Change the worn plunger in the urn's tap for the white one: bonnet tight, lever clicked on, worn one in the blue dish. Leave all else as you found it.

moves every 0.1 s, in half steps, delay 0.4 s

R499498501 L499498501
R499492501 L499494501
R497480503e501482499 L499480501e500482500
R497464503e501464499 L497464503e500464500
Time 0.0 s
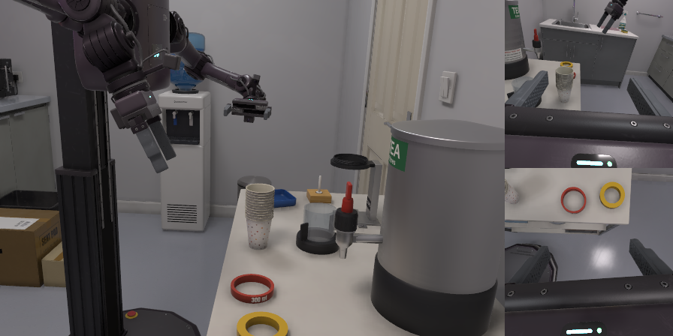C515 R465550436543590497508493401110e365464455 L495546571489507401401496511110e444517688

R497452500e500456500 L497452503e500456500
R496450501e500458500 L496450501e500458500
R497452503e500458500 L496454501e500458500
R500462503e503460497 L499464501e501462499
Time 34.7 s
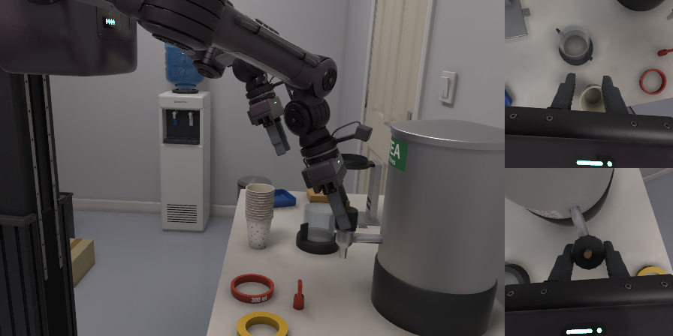C515 R548577441541591491480499402040e478486391 L521558502541591487471500404036e468507579

R497496506503392500500
R496496504503406500500
R496496504503428500500
R497496503503462500500
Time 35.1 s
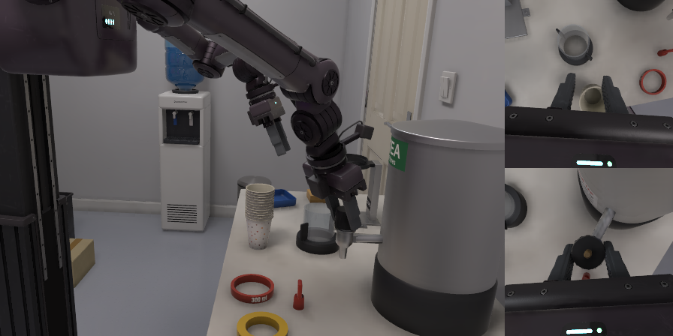C515 R548577442534591525560500420040e474480381 L521558502540591487471500404036e468507579

R498496504
hold
hold
R497498500500500500500
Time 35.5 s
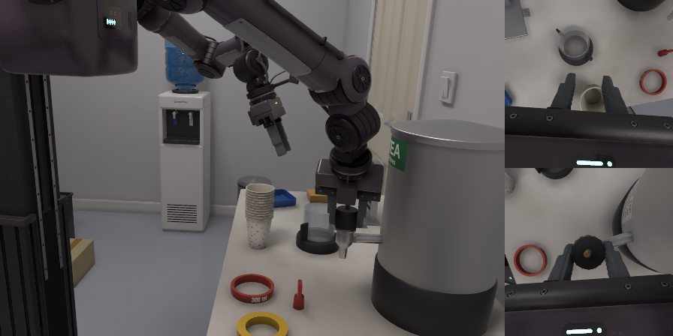C515 R548577442509591541598500478040e479476388 L521559502540591487471500404036e468507579

hold
hold
hold
hold
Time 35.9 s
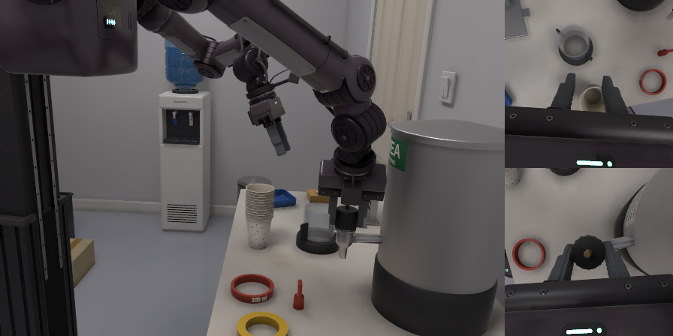C515 R548577442507591541599500483040e479475389 L521558502540591487471500404036e468507579

hold
R497498500
hold
R497498500500500500511
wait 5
R496498498500504500500
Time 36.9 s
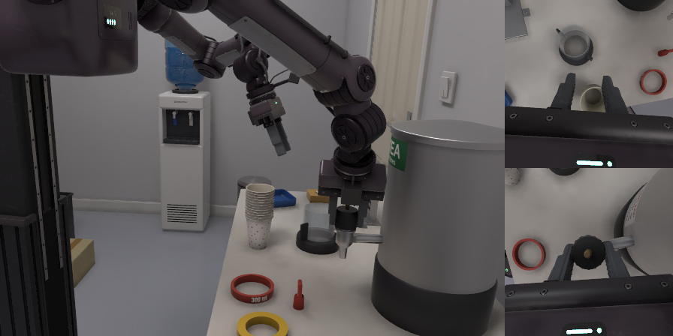C515 R548577442507591541599500483040e479475389 L521559502540591487471500404036e468507579

R497498500503530500500
R499498501501564501500
R501498499500590500500
R502496496499604499500
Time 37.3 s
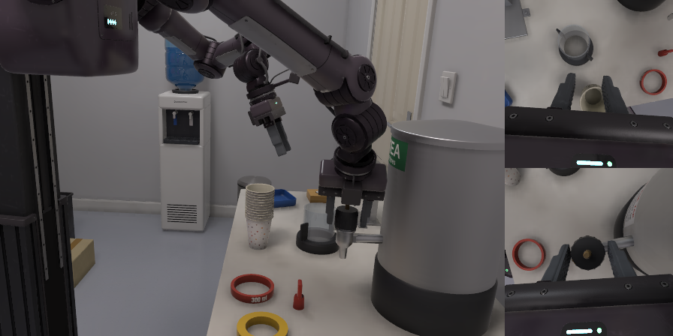C515 R548577442508591541598500483051e479475389 L521559502540591487471500404036e468507579

R500498494500610500500
R502498496500610500500
R502500496500610500500
R502500496500612500500
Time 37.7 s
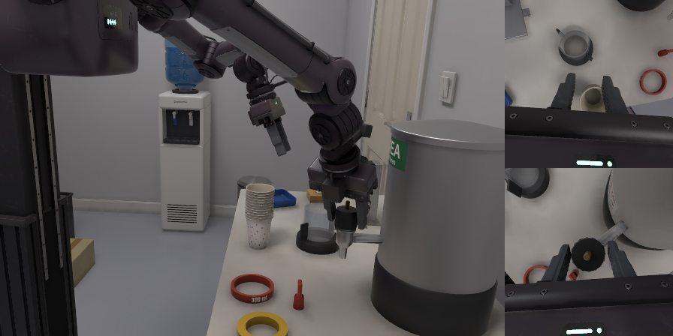C515 R548577442528591532576500434051e475478382 L521559502540591487471500404036e468507579

R499500496499612501500e532532591
R494498494497610500500
R494496494497602500500
R493500496499594501500e517510622
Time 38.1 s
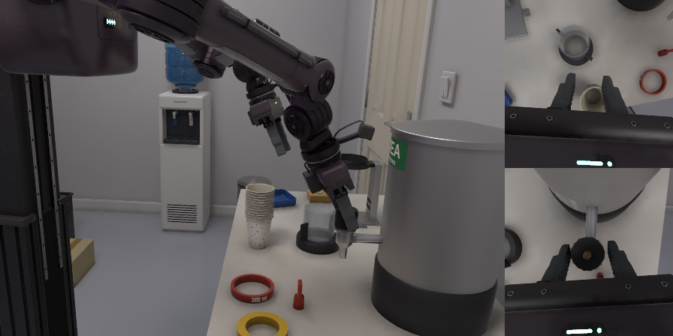C515 R549577441542591501501501400051e475485384 L521559502540591487471500404036e468507579

R493500496500580500500e511498616
R492498497500558500500
R493496496500544500500
R496498496499540499500
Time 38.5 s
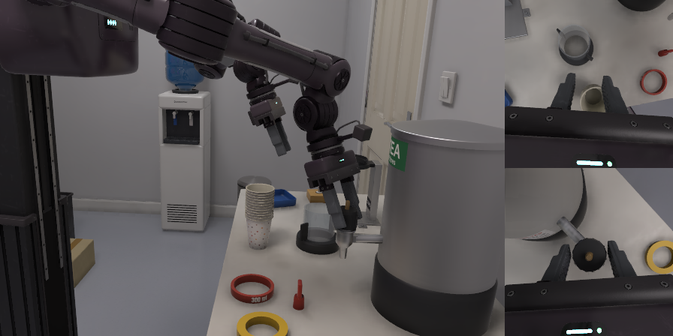C515 R549577441529591470428500431051e481492405 L521559502540591487471500404036e468507579

R494498497499534499460
R492498497500516500460
R492496497500504500460
hold
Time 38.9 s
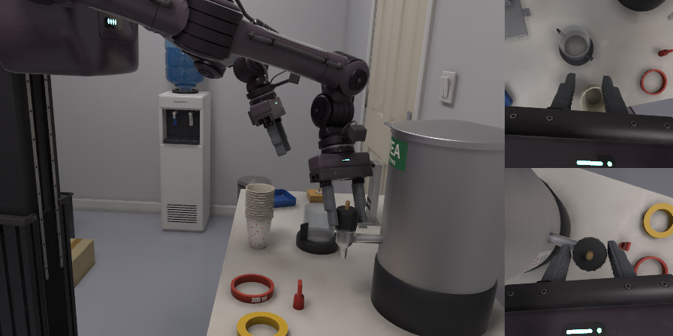C515 R548577440513591460405500468051e482491425 L521559502540591487471500404036e468507579

hold
R497498494501500499490
R500496494501496499490
R500496494501480499490
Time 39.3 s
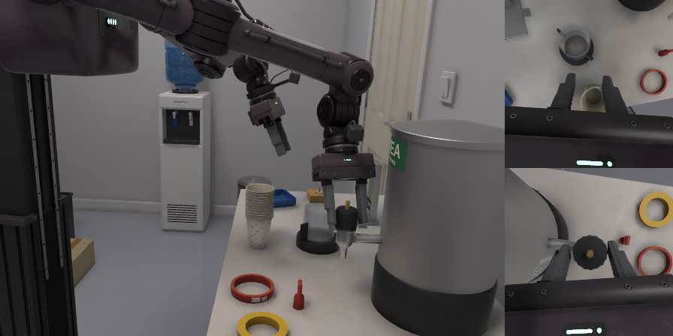C515 R548577441509590458402500479044e480490436 L521559503540591487471500404036e468507579

R500496494501466499500
R500496494501460499500
R502496496501456499500
R504496496501440499500
